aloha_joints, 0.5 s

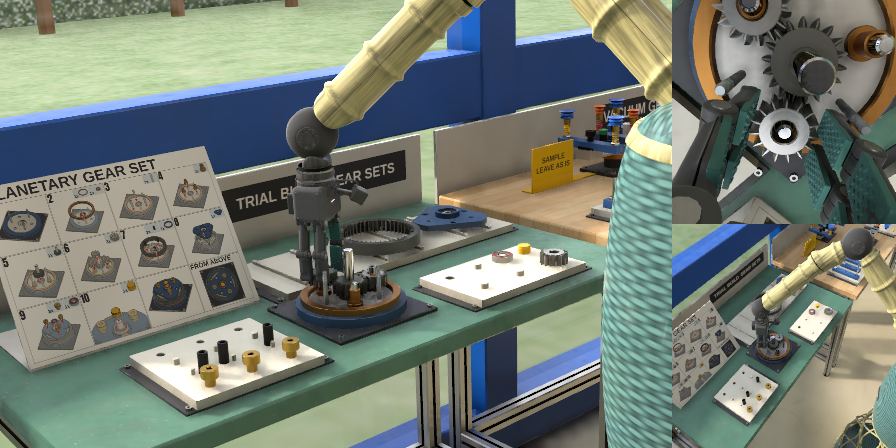R joints 138 10 19 97 -28 -47 13, 780 -149 79, -1 0 -100, -25 97 0, 48. Torso joints 559. Camera -224 1076 615, 59 -75 -28, -79 -61 -6
[2.404, 0.183, 0.326, 1.698, -0.489, -0.827, 0.228, 0.43, 0.559]

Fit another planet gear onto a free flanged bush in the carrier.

[2.392, 0.178, 0.321, 1.702, -0.492, -0.808, 0.230, 0.34, 0.559]
